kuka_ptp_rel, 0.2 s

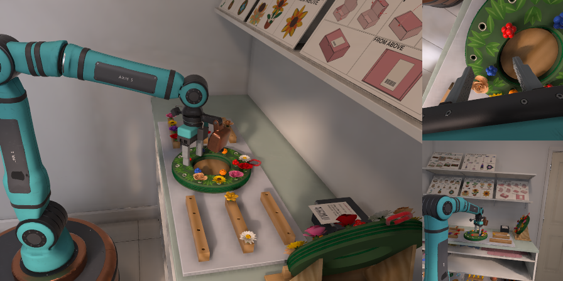R joints -2 -6 109 0 77 32, 592 17 934, 0 0 -100, 50 86 0, 66. Base. Camera 629 -953 1499, 2 89 -46, 100 0 4

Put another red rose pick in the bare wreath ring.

PTP_REL {A1 -4.80, A2 -1.03, A3 1.07, A4 -0.01, A5 -0.04, A6 4.80}
